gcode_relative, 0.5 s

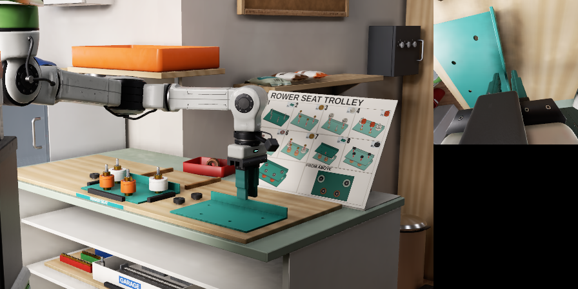R 455 -528 54, 0 0 -100, 67 -74 0, 26. Base. Camera -1092 -309 449, 98 -9 -17, -9 -100 0

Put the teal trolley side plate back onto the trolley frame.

G91 G1 X0.2 Y0.5 Z-18.3
